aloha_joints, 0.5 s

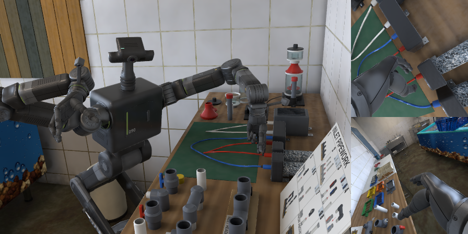R joints 37 117 20 139 -103 102 -19, 366 -413 305, 87 -10 -49, -16 -99 -7, 96, tips 15 -12 123, 21 106 124, 4 106 125, -13 107 122, -28 104 102. L joints 124 36 -112 81 -72 88 -17, 589 211 54, 31 -47 -83, 44 -70 56, 42, tips 15 -18 124, 24 -75 125, 7 -75 125, -10 -40 65, -21 -39 59. Torso joints 170. Base. Camera 1259 -855 669, -68 64 -35, 70 71 -7
[2.157, 0.636, -1.949, 1.412, -1.259, 1.542, -0.305, 0.44, 0.015, -0.018, 0.124, 0.024, -0.075, 0.125, 0.007, -0.075, 0.125, -0.010, -0.040, 0.065, -0.021, -0.039, 0.059, 0.646, 2.043, 0.345, 2.423, -1.794, 1.786, -0.327, 1.00, 0.015, -0.012, 0.123, 0.021, 0.106, 0.124, 0.004, 0.106, 0.125, -0.013, 0.107, 0.122, -0.028, 0.104, 0.102, 0.170, 0.000, 0.000, 0.000]

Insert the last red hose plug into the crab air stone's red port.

[2.335, 0.662, -1.925, 1.660, -1.206, 1.615, -0.070, 0.42, 0.015, -0.019, 0.124, 0.024, -0.074, 0.125, 0.007, -0.075, 0.125, -0.010, -0.040, 0.066, -0.021, -0.039, 0.059, 0.644, 2.043, 0.344, 2.424, -1.795, 1.785, -0.325, 1.00, 0.015, -0.012, 0.123, 0.021, 0.106, 0.124, 0.004, 0.106, 0.125, -0.013, 0.107, 0.122, -0.028, 0.104, 0.102, 0.171, 0.000, 0.000, 0.000]
